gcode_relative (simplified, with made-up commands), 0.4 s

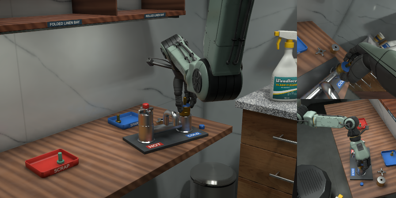R 393 -446 112, 0 0 -100, -6 -100 0, 46, tips 19 23 149, 31 89 150, 8 89 150, -13 49 80. Camera -122 720 517, 48 -83 -29, -87 -49 -1

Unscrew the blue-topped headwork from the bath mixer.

G91 G1 X-0.5 Y-0.7 Z-0.2 A0.1 B0.0 C-32.7 S46.7
